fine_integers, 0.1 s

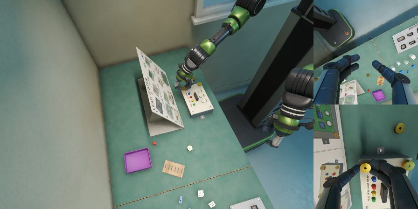R 494 -134 64, -2 -1 -100, -100 8 2, 20, tips 0 -21 146, 12 18 147, -12 15 146. L 389 329 268, 0 0 -100, 65 76 0, 29, tips 0 23 145, 12 -22 147, -12 -23 147. Base. Camera 810 422 926, -13 -51 -85, -92 38 -9
49392,-13391,6429,21210,-22939,-81,2008,0,-2068,14585,1151,1799,14659,-1152,1500,14646,38874,32942,26843,10907,29441,66,2863,0,2331,14531,1151,-2233,14699,-1151,-2250,14679,0,0,0

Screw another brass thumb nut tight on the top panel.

49467,-13364,6458,22674,-21736,-33,1845,0,-2205,14611,1151,1308,14659,-1152,1394,14624,38856,32963,26842,10904,29434,77,2874,0,2337,14527,1151,-2244,14694,-1152,-2216,14671,3,0,0
